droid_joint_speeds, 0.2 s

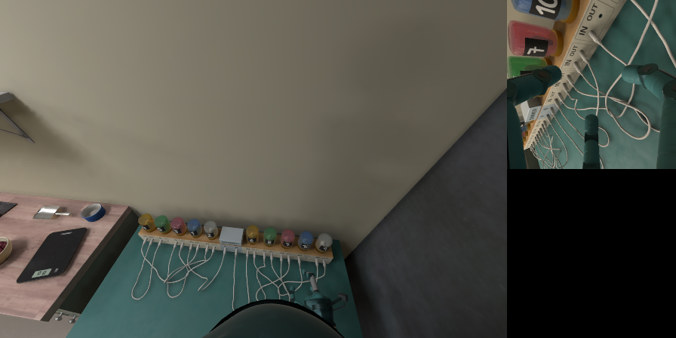R joints 72 -12 89 91 -92 85, 350 -108 121, 70 35 -62, -63 -10 -77, 76, tips 0 -46 152, 40 23 152, -40 23 152. Torso joints 831. Base. Head 17 43. Camera 109 24 912, 70 22 -68, 30 -96 0

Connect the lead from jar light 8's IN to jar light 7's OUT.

done
